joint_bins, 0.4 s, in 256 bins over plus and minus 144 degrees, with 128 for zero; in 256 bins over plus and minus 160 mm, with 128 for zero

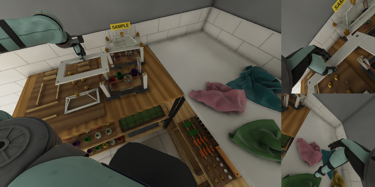R joints -32 113 66 121 120 -78 58, 427 -299 287, 0 0 -100, 98 20 0, 81, tips 13 -10 103, 18 89 104, 3 90 105. L joints 85 111 -77 114 94 -76 90, 467 488 185, -2 -1 -100, -80 -59 2, 26, tips 13 -20 104, 20 -59 105, 6 -59 105. Torso joints 204. Base. Head 20 47. Camera 155 28 492, 50 23 -83, 34 -94 -6

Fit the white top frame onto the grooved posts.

128 128 128 128 128 128 128 255 128 128 128 128 128 128 128 128 128 137 115 125 128 130 116 142 36 128 128 128 128 128 128 128 128 128 128 128 128 128 128 128
